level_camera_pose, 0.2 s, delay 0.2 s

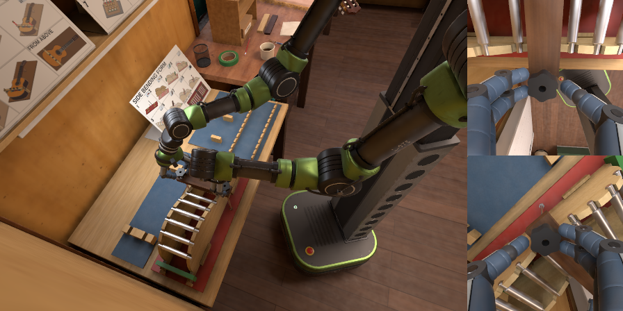R -279 823 496, 5 100 3, 84 -5 54, 35, tips 0 -28 144, 12 24 147, -12 23 146. L -114 824 435, -3 100 -5, 45 6 89, 36, tips 0 27 145, 12 -27 147, -12 -26 146. Base. Camera 1846, -8 83 56, 99 10 0
R430706374505600503584495554035t500500500i500500500m500500500 L471706359497600495545506589036t500500500i500500500m500500500 B500500500

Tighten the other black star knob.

R430706374504600504566495575039i500503500m500504500 L471706359499600495521505598037t500501500
